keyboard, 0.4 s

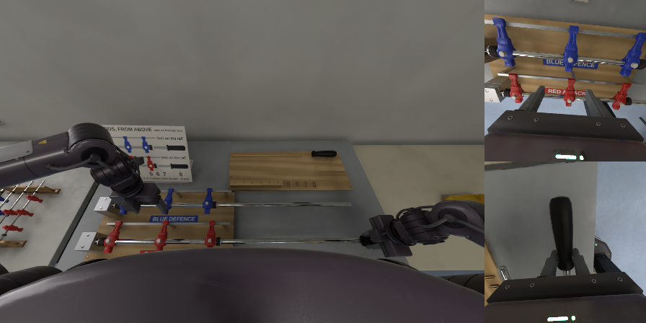R 439 633 93, 0 100 0, 1 0 -100, 29. L -303 541 174, 1 99 -15, 100 -1 0, 80. Base. Head 0 56. Camera 711, 0 83 56, 100 0 0

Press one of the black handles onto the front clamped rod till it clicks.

R> a43 x14
